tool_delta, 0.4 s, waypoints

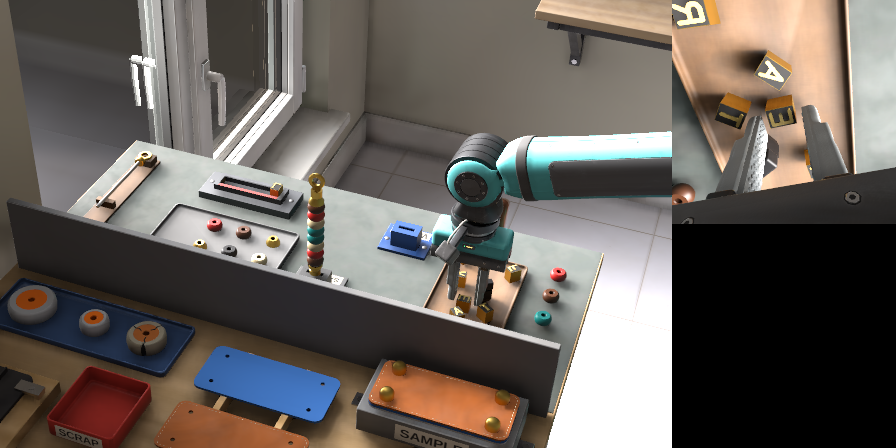R 223 1098 1279, 0 100 0, -94 0 33, 29. Base. Camera 1127, 2 60 80, 100 -3 0

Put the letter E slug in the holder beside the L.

R500500500500500500483 B500500500
